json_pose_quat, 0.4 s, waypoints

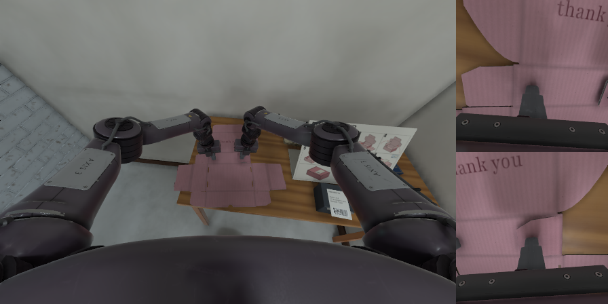R 575 -76 23, 0 12 -99, 1 -99 -12, 0. L 574 78 15, 0 -15 -99, 1 -99 15, 0. Base. Head 0 55. Camera 125 -1 711, 57 0 -82, 0 -100 0
{"right": {"position": [0.575, -0.076, 0.023], "rotation": [0.062, -0.998, -0.006, 0.000], "gripper": 0.000}, "left": {"position": [0.574, 0.078, 0.015], "rotation": [0.077, 0.997, 0.006, 0.000], "gripper": 0.000}, "base": [0.000, 0.000, 0.000], "head": [0.001, 0.960]}

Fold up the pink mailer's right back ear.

{"right": {"position": [0.576, -0.031, 0.016], "rotation": [0.077, -0.997, -0.007, -0.001]}, "left": {"position": [0.573, 0.082, 0.015], "rotation": [0.076, 0.997, 0.006, 0.000]}, "head": [-0.001, 0.959]}
